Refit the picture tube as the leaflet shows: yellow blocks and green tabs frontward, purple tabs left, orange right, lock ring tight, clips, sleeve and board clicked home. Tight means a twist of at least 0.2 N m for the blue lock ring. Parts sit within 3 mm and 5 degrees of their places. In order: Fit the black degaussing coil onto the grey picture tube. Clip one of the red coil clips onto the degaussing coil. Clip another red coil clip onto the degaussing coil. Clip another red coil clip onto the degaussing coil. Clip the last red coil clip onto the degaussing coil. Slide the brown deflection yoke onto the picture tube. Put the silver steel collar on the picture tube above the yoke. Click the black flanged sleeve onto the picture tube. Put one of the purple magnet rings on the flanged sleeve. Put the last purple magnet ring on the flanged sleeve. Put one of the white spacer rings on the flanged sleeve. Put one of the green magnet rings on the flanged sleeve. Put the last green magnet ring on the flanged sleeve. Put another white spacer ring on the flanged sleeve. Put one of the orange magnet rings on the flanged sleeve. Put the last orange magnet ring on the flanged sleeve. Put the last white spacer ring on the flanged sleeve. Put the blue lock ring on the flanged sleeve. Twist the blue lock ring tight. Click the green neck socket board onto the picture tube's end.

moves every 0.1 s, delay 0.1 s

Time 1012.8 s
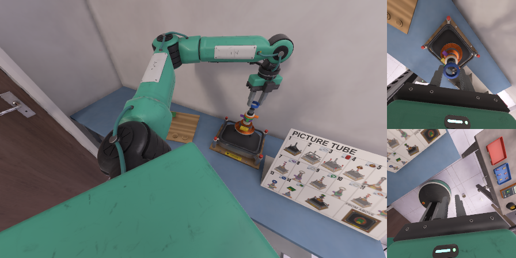C547 R624579216500600500566500425018e620532123 L568587365499600501599501515039e477538380 E559547

hold
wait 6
L500504499500500499500
L500509500
L499515500500500499500
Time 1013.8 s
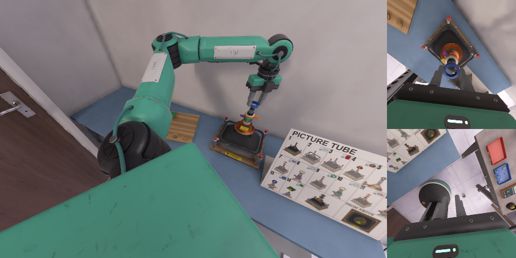C547 R624579216500600500566500425018e620532123 L568588365500600501599500515039e476539380 E559547

L498517500
L498516500
L499511500
L499508499
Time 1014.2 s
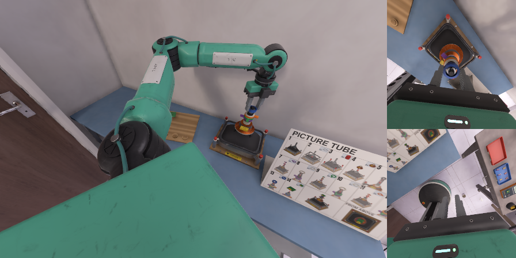C547 R624579216500600500566500425018e620532123 L568595365500600501599499515039e476541380 E559547

L499506499
hold
hold
hold
